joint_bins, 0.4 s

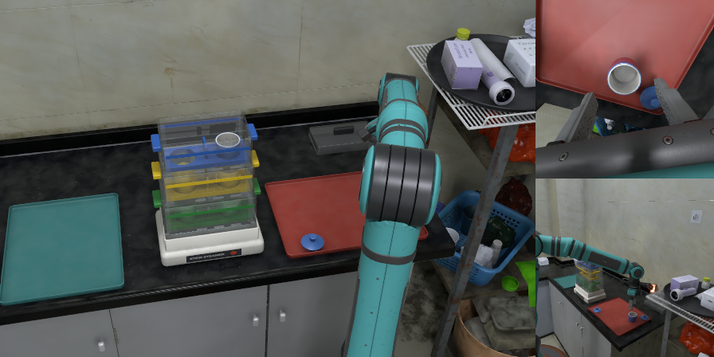R joints 1 4 108 0 69 35, 676 -7 843, -1 1 -100, 58 81 0, 72. Base. Camera -653 77 1893, 75 12 -65, 18 -98 2

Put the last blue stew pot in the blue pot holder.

129 130 132 128 121 126 167 128 128 128
